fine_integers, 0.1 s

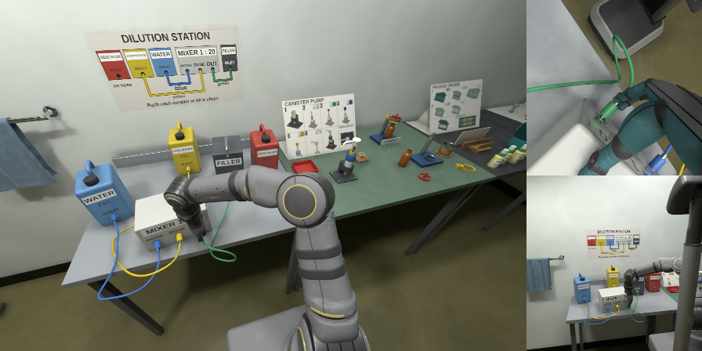R 481 229 91, 72 11 -68, -68 -10 -73, 81, tips 12 -19 100, 18 85 105, 4 82 105. Base. Camera 18 134 658, 73 -21 -65, -27 -96 0
48100,22938,9080,-18434,15890,-6830,8060,1162,-1851,9990,1785,8547,10547,378,8219,10545,0,0,0

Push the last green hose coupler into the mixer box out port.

48258,22773,7882,-18539,15948,-6806,7474,1368,2520,10626,1765,8512,10509,380,8048,10560,-8,7,0
